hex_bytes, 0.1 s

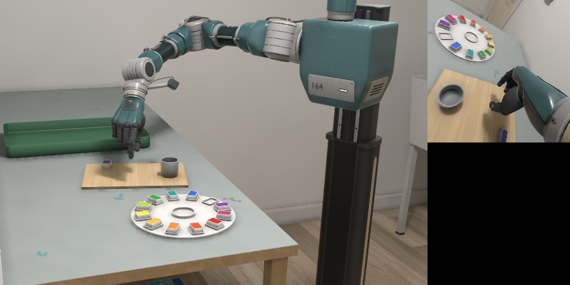R -197 512 1547, 0 100 0, -14 0 -99, 27, tips 15 18 125, 15 76 126, 7 43 74, -10 40 66, -22 39 59. Base. Camera 601, 1 30 95, 100 -3 0

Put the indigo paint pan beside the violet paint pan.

6F273581D800800800B7B800800800800800800800800800800800800800800800800800800
